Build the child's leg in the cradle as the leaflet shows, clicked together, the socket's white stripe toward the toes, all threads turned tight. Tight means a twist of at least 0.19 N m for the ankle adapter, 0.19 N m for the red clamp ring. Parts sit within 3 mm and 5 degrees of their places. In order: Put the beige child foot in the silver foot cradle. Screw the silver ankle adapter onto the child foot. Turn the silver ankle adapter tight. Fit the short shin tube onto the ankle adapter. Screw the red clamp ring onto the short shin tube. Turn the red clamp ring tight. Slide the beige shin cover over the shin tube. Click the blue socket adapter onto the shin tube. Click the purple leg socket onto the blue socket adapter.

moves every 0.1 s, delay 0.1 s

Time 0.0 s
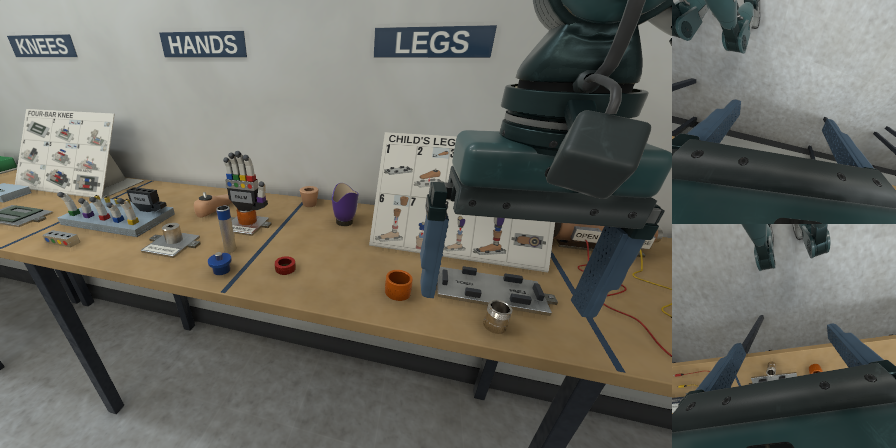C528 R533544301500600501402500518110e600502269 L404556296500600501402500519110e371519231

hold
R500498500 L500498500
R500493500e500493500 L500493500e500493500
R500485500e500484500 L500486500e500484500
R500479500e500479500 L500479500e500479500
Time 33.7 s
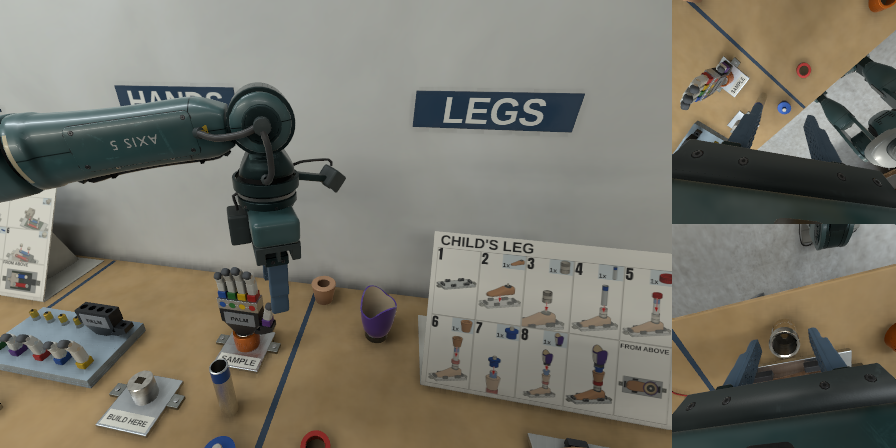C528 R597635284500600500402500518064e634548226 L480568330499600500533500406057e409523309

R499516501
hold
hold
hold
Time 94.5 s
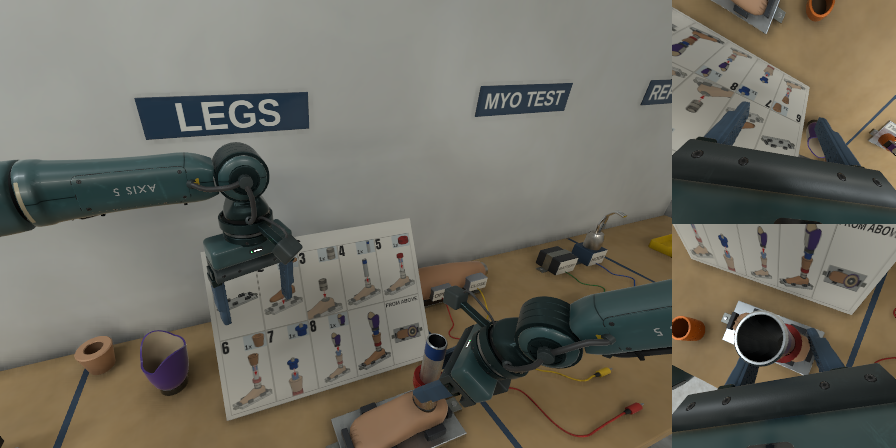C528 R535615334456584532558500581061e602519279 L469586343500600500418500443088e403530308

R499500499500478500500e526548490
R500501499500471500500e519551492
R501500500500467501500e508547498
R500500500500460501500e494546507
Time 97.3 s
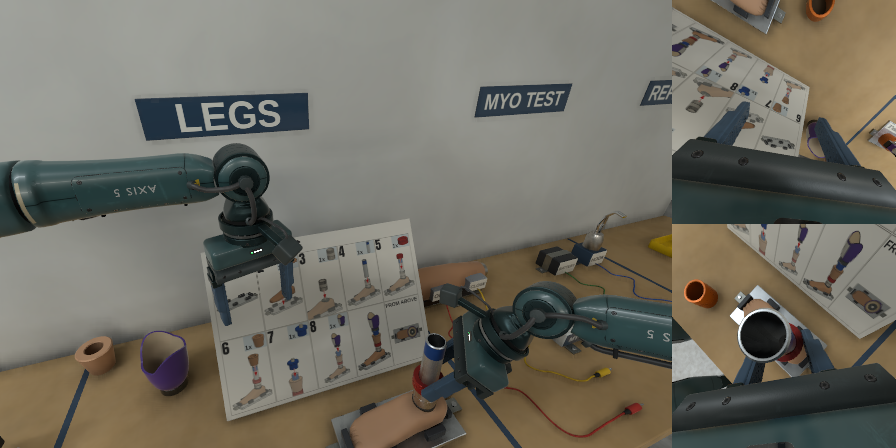C528 R535615334448584519534499594047e615546274 L469586343500600500418500443088e403531308

R501502500499529499500e500497500
R501502500499530500500
R501502500499531500500
R501501501500533500500
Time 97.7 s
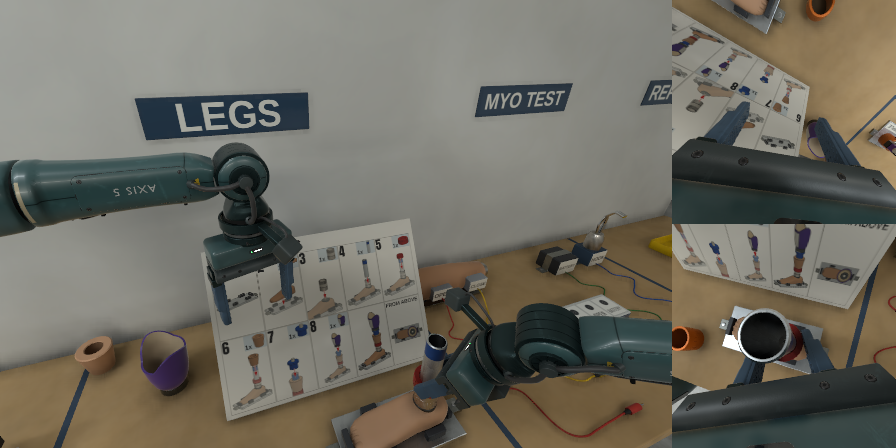C528 R535615334462583540572500570047e615542273 L469586343500600500418500443088e403531308

R501501501500535500500
R501501501499541499500e479514521
R501501502499549499500
R502501501500554500500e458515532
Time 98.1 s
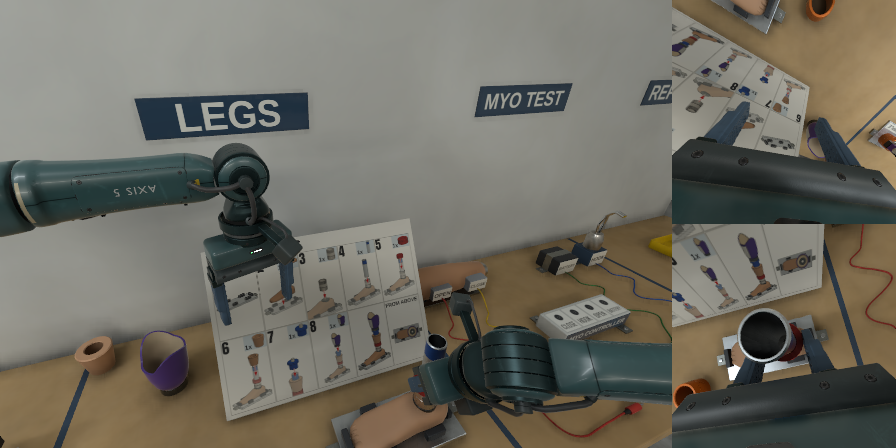C528 R536615334488584554598500522047e609548279 L469586343500600500418500443088e402531308

R502501501500557500500
R502501501500557499500
R502501500500557499500e454512521
R502502499500557500500e455491519
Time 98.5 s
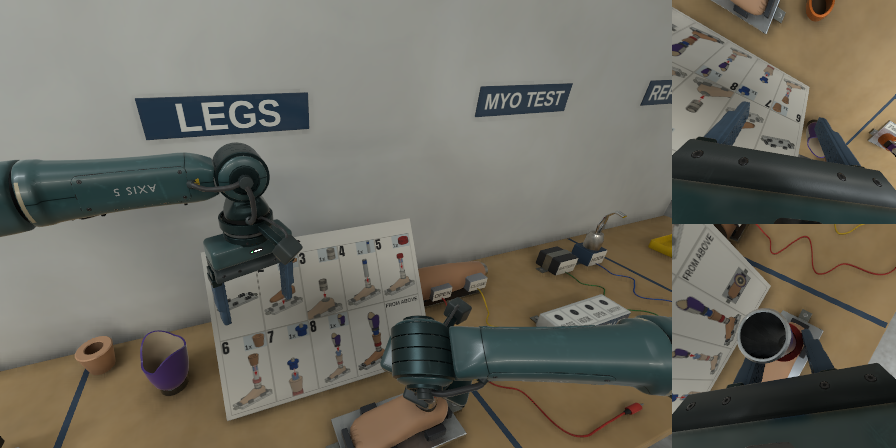C528 R536615334532584544581500441047e590555292 L469586343500600500418500443088e403530308

R501502498500557499500e456478516
R501501498500557499500e459477512
R501501498500554499500e465481508
R501501499500536500500e479487504
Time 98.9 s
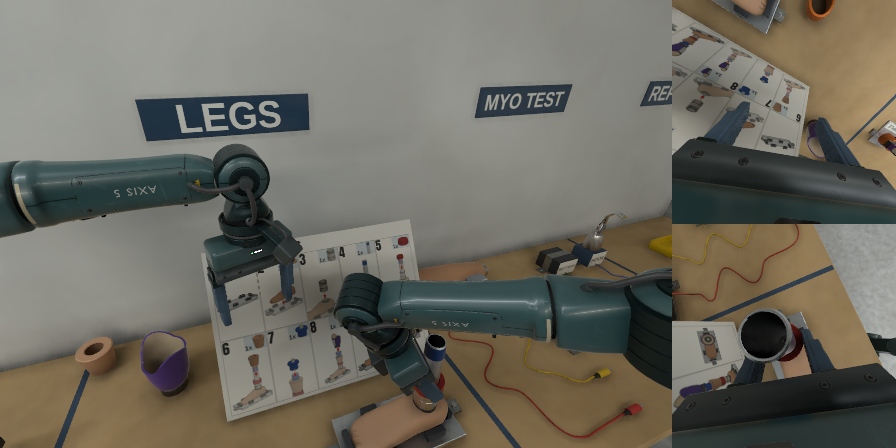C528 R536615334555584503507500400047e570549299 L469586343500600500418500443088e403531308

R500501500500514500500
hold
hold
R501501500500500501514
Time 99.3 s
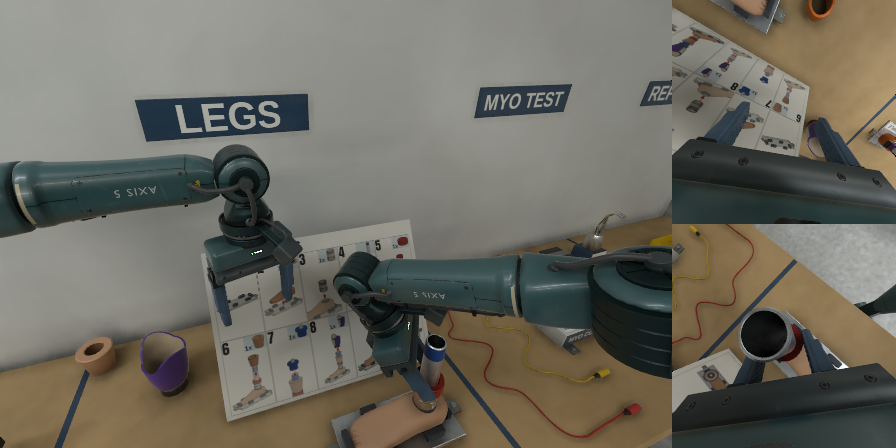C528 R536615333553583486474500403047e564546300 L469586343500600500418500443088e403531308

hold
hold
hold
R499499500500498500500
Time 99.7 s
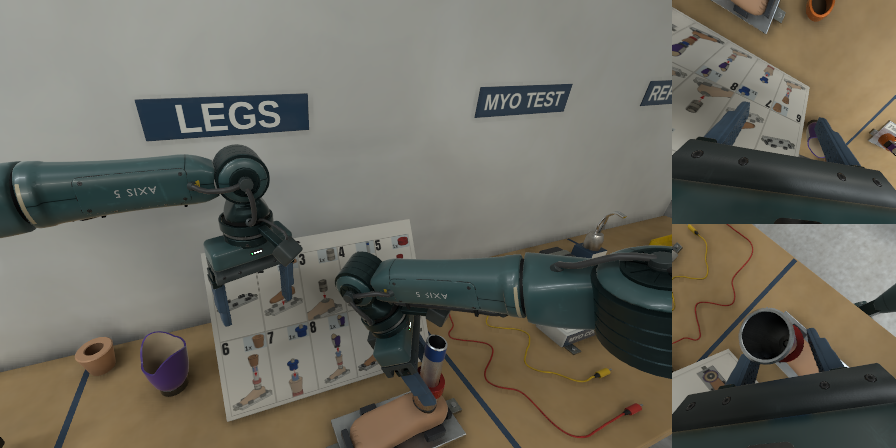C528 R537616333553584485474500404061e565546300 L469586343500600500418500443088e402531308

R500499501500480500500
R500500501500458500500
R500500501500448500500
R500500502500446501500
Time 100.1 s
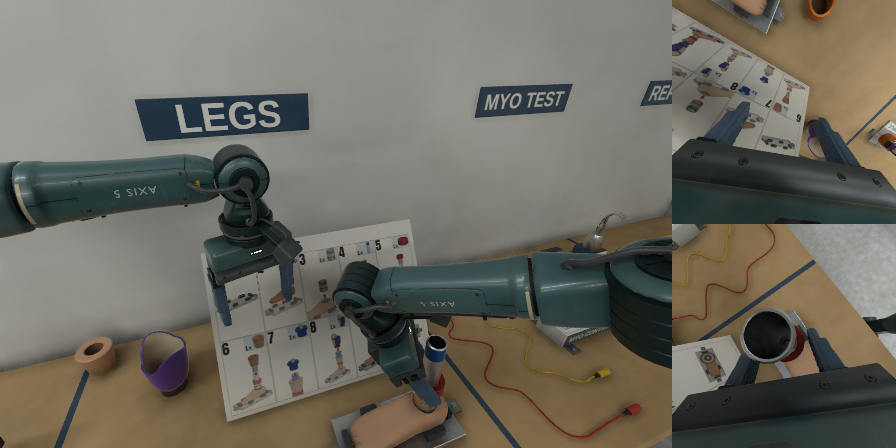C528 R536616333555584503506500400061e568543299 L469586343500600500418500443088e403531308

R500500502500445501500
R499500500500445500500e534481487
R499500500500445500500
R499500500499445501500e544485477
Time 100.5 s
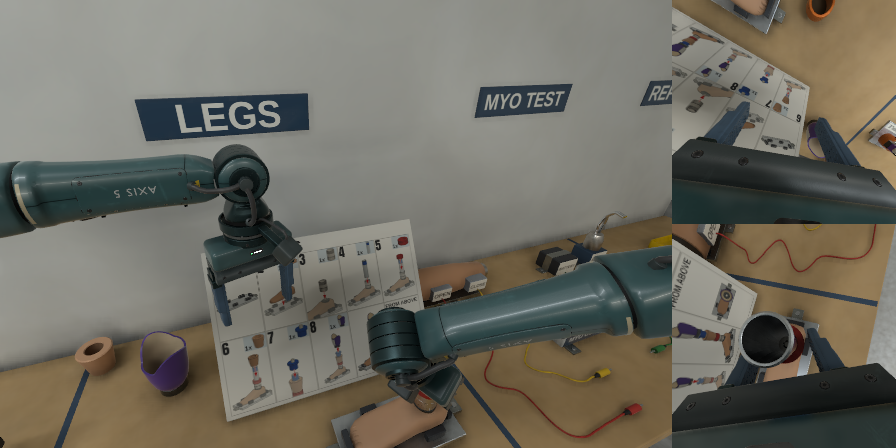C528 R536615334534583543579500438061e582534295 L469586343500600500418500443088e402531308

R499501500499445501500
R498501500500445500500e538488473
R497500499500449500500e525482477
R498500499499453501500e507473485
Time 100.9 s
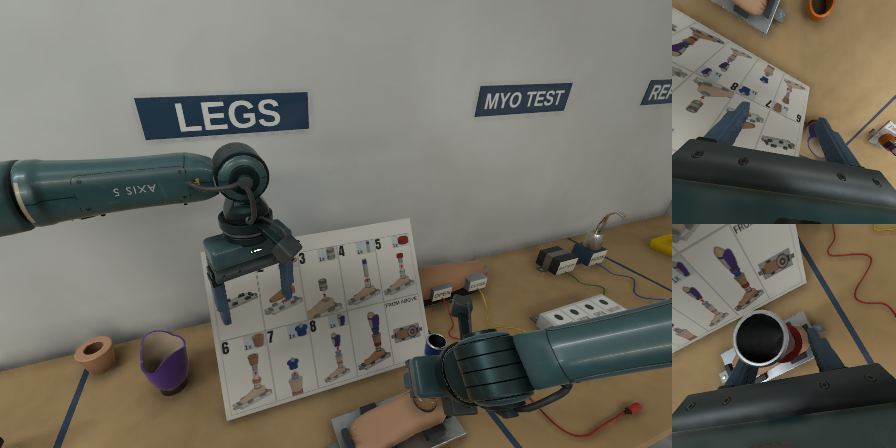C528 R536615334491584554598499518061e600528284 L469586343500600500418500443088e402530308

R498500500499461501500
R498499501500475501500
R499499500500485500500e490486501
R499500499500488500500e502500499
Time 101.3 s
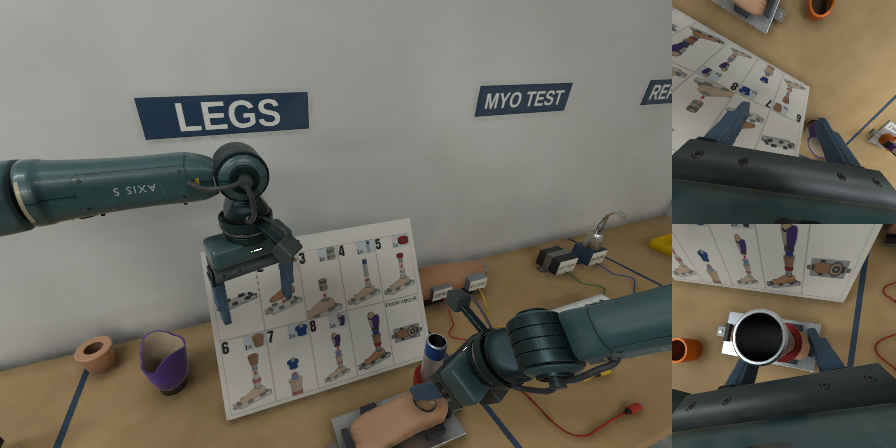C528 R536615334463584540573500568061e598515281 L469586343500600500418500443088e403530308

R500500500501488501500e511510497
R499500500500488500500
R498501499500486500500
R499501499500479500500e533550488
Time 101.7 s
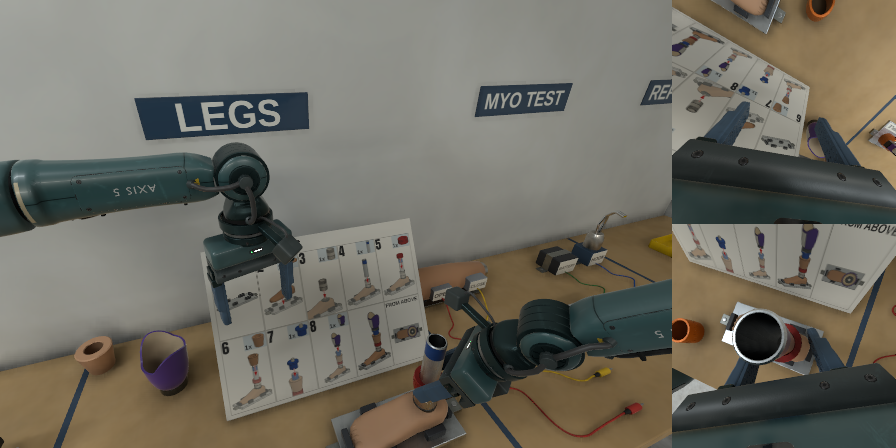C528 R535615334456584533560500580061e602519279 L469586343500600500418500443088e403530308

R500500499500474500500e527555489
R501500499500472501500e515548493
R500499500500464501500e502548501 Le500500500
R500500499501455500500e487543513
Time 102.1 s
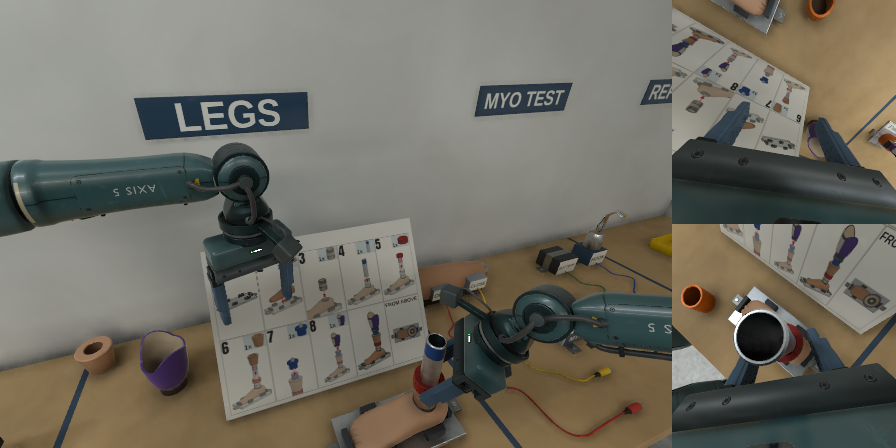C528 R535615334447584515528500596061e612541276 L469586343500600500418500443088e402530308

R500501498501448500500
R500500499500445501500
R500498499500452501500
R500499499500466500500
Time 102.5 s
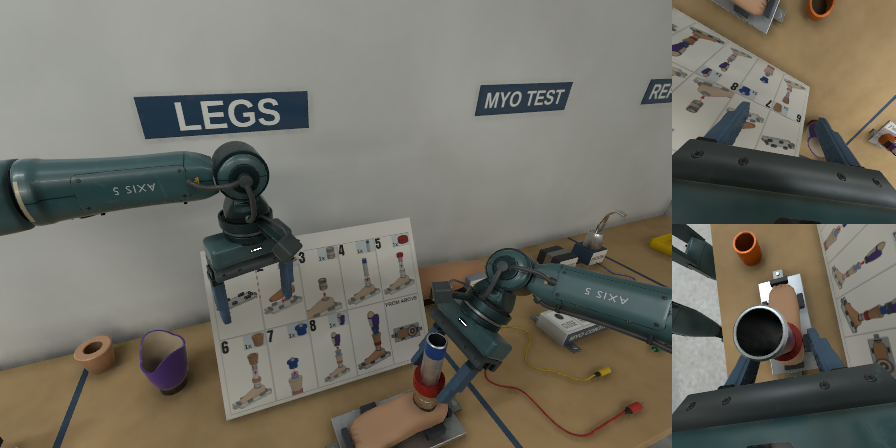C528 R535615333451584475455500589061e601554285 L469585343500600500418500443088e403530308

R501500499500481500460
R501501500500493500460
R501500500501499500460
R500500500501500499460
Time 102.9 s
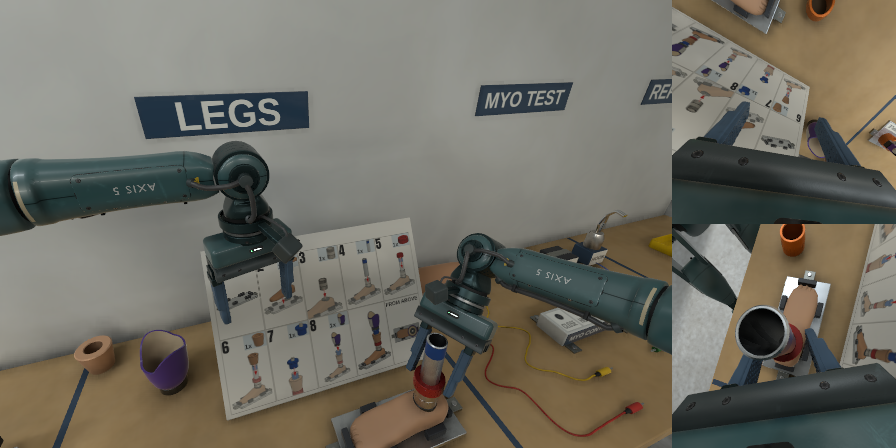C528 R535615333462583460428500569051e592555291 L469585343500600500418500443088e403530308

R500500500500500499490
R500500500500500500490
R500500500500500500490
hold
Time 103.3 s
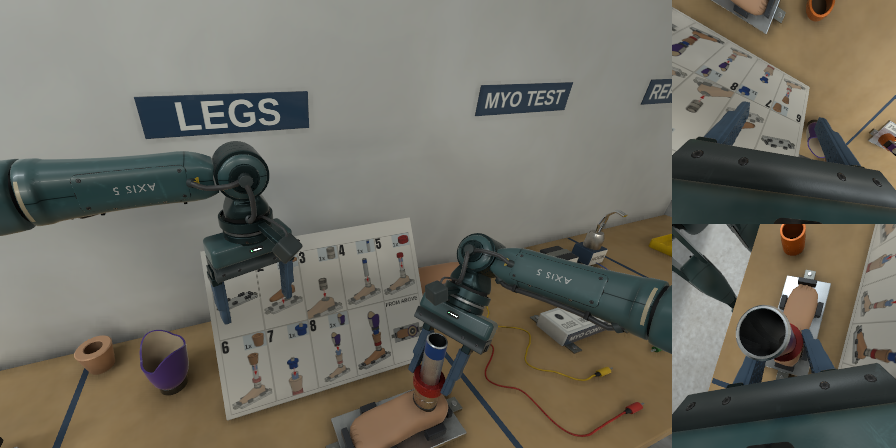C528 R535615333462584460428500569047e592554290 L469585343500600500418500443088e403530308

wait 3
R500500500500524499500
R499501501500547499500
R501501501500554500500
R500501501500552500500e536487470
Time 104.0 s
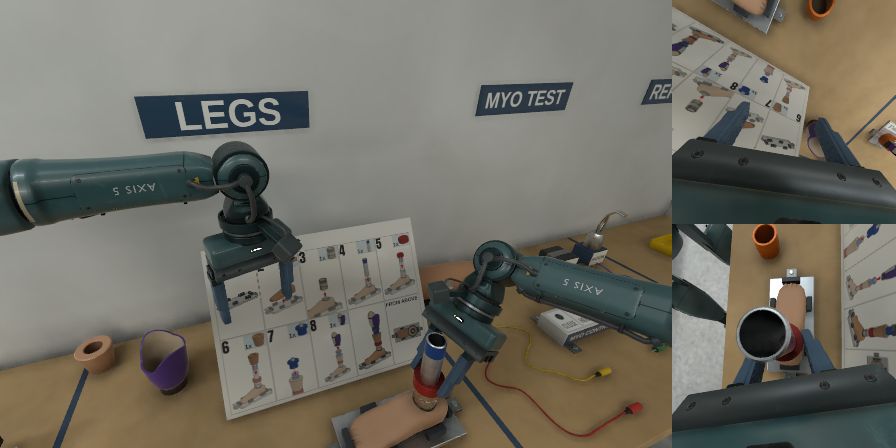C528 R535615333451584476456499590047e602554284 L469585343500600500418500443088e403530308

R500501501499545499500e524478479
R500501501499538500500
R501501500500534500500
R501501501499532499500
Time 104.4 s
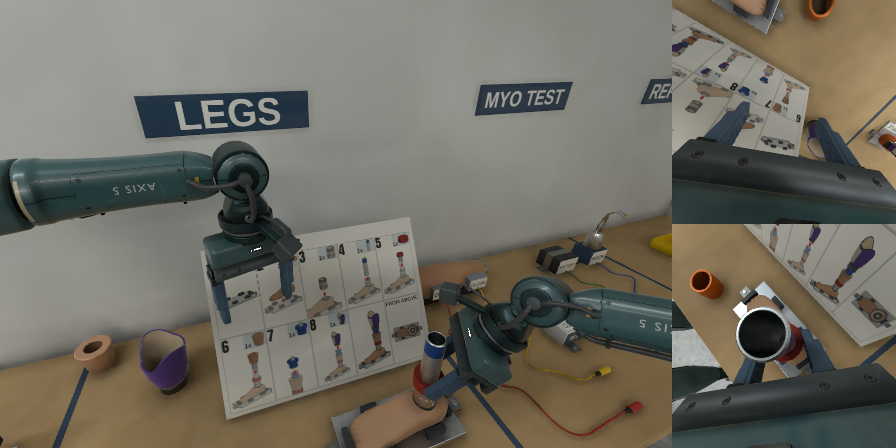C528 R535614334447584513524499597047e614546274 L469585343500600500418500443088e403530308

R501501501499531499500e501486499
R500501500499530499500e499499501
R500501500500531500500
R501501501500533500500
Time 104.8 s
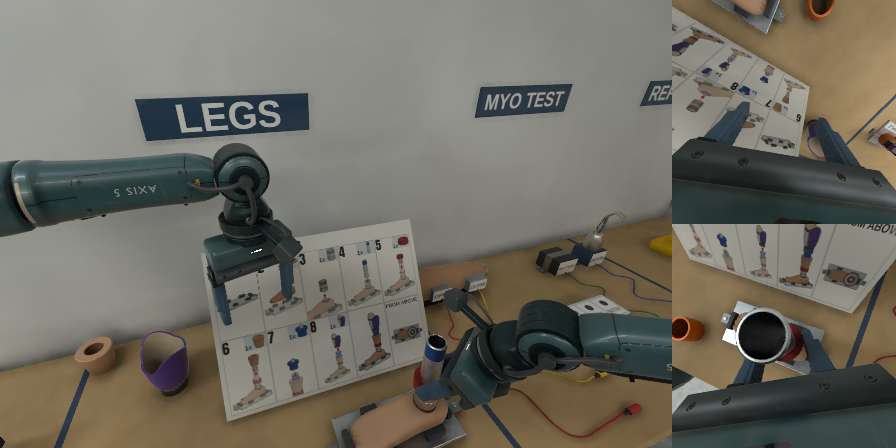C528 R535615334459584536565500576047e615542273 L469586343500600500418500443088e403531308

R501501502500535500500
R501501502500538500500
R501501502500545500500e475513524
R501501502500552499500
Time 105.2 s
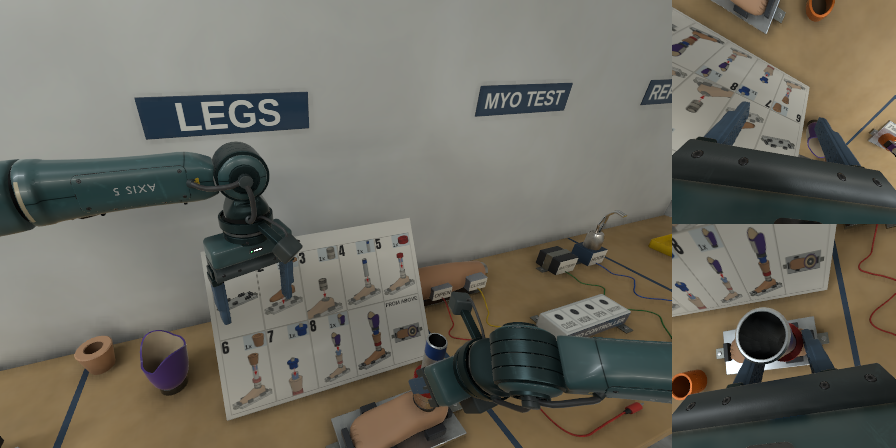C528 R536615334483584552595500532047e611548277 L469586343500600500418500443088e403530308

R502501502500555499500
R502501500500556499500e455517528
R502500500500556500500
R502501499499555500500e454506520
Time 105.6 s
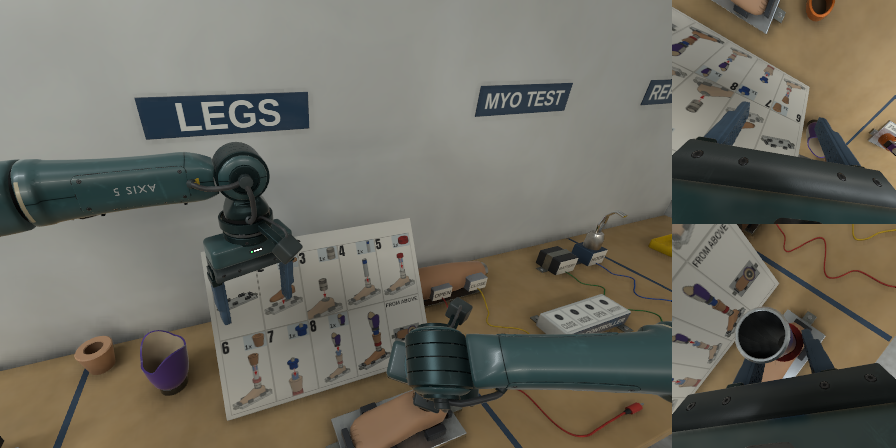C528 R536615334526583549588500453047e593554290 L469586343500600500418500443088e403530308

R502501499499555499500e454485519
R502501498500555499500e459474515
R502501498500555499500e461475511
R501501498500550499500e468482507
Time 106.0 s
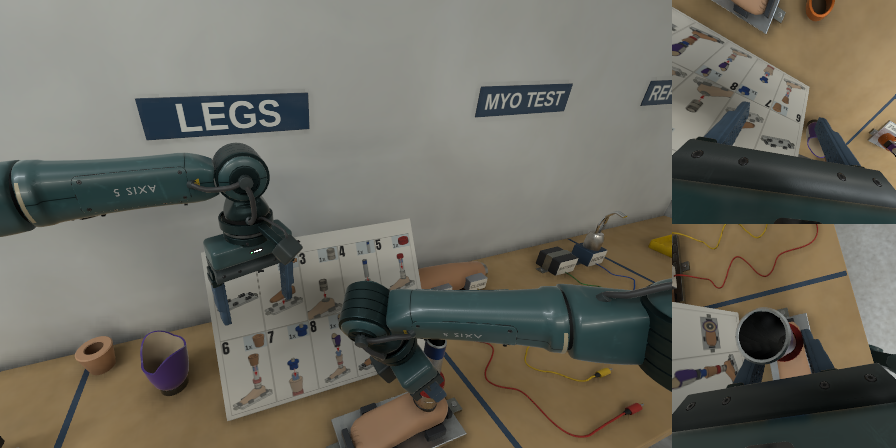C528 R537615334553584512523500403047e574551298 L469586343500600500418500443088e403530308

R500500499500529499500
R501500500500509500500
hold
hold
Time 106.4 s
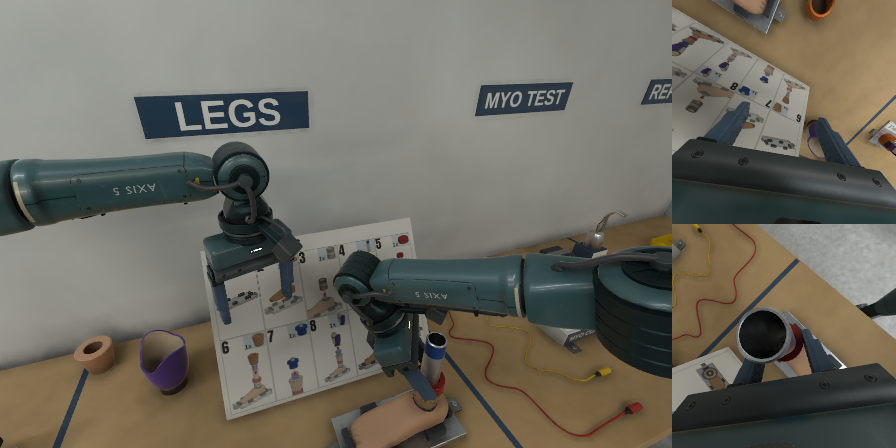C528 R536615333553584487476500403047e565546299 L469586343500600500418500443088e403530308

R501500500500499500514
hold
R500500500
hold
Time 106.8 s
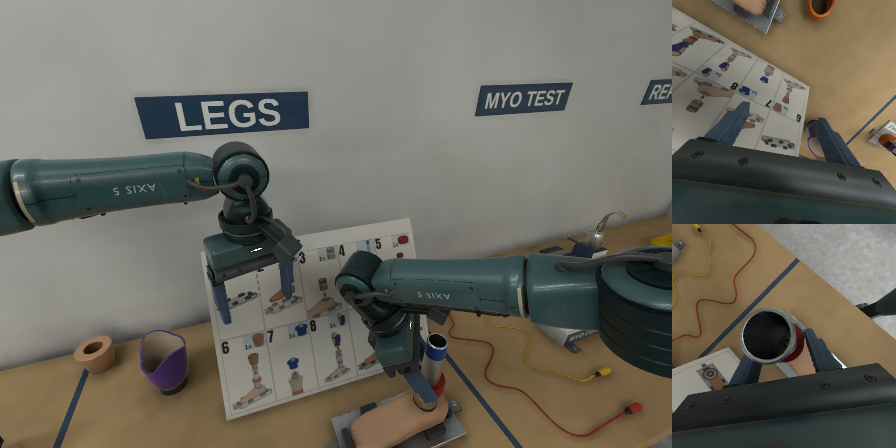C528 R537615333553584487476500403059e566546299 L469585343500600500418500443088e403530308

R499500500500495500500
R500500501500475500500
R501500501500455500500
R500500501500447500500e522479495
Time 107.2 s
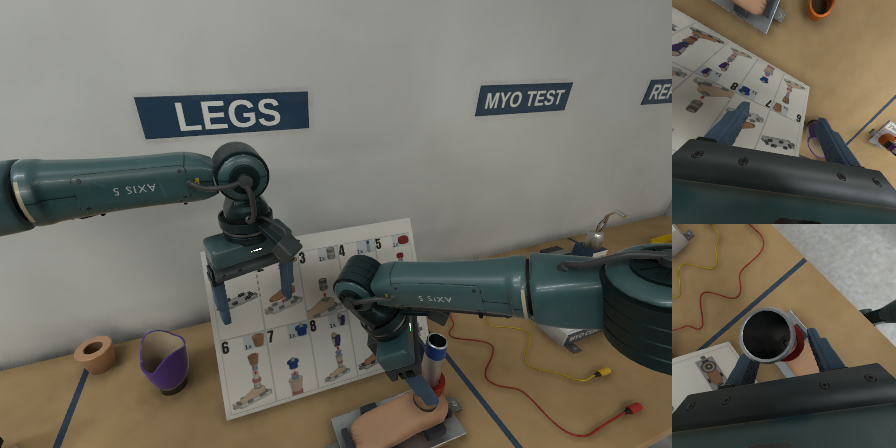C528 R537615334555584496493500400061e567544299 L469586343500600500418500443088e403530308

R500500501500446501500
R499500501500447501500
R499501501500447500500e535482486
R499500501499446500500
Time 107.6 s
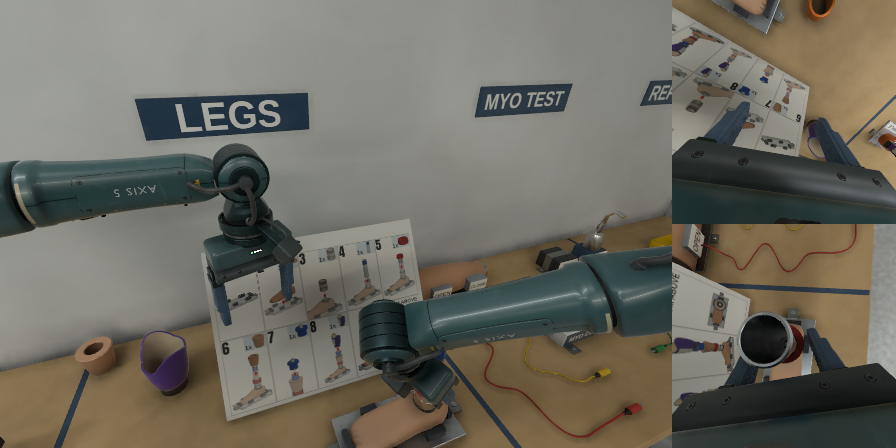C528 R536615334540583538569501427061e579536296 L469586343500600500418500443088e403531308

R498500500499446500500e543485477
R499501500500446501500
R498501500500447501500e537487473
R498500499499450500500
